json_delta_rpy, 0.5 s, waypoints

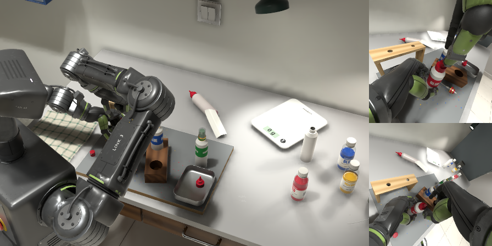R 401 85 188, 0 0 -100, 82 -58 0, 23, tips 15 20 124, 15 74 126, 6 44 74, -10 40 66, -22 39 60. L 403 90 75, -7 -76 -64, -100 10 0, 20, tips 16 -22 124, 15 -71 125, 6 -44 74, -10 -40 66, -21 -39 60. Base. Camera -291 -846 1187, 53 51 -67, 69 -72 0

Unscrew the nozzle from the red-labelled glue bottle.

{"right": {"position": {"x": 0.7, "y": -0.4, "z": -14.9}, "grip": 0.25, "thumb": {"thumb_x": 0.1, "thumb_y": 0.0, "thumb_z": 0.0}, "index": {"index_x": -0.1, "index_y": -0.2, "index_z": 0.0}, "middle": {"middle_x": 0.0, "middle_y": 0.2, "middle_z": -0.7}, "ring": {"ring_x": 0.0, "ring_y": 0.0, "ring_z": 0.1}, "little": {"little_x": 0.3, "little_y": -0.8, "little_z": -0.8}}, "left": {"position": {"x": -0.4, "y": 0.7, "z": 0.1}, "rotation": {"roll": 0.2, "pitch": 0.0, "yaw": 0.0}, "grip": 0.04, "thumb": {"thumb_x": 1.7, "thumb_y": -20.4, "thumb_z": -5.4}, "index": {"index_x": 2.8, "index_y": 19.9, "index_z": -5.4}, "middle": {"middle_x": 0.1, "middle_y": -0.1, "middle_z": -5.3}, "ring": {"ring_x": 0.0, "ring_y": 0.0, "ring_z": -5.3}, "little": {"little_x": 0.8, "little_y": -1.1, "little_z": -4.3}}, "base": {"forward": 0.5, "left": 0.0, "turn_left": 0.0}}
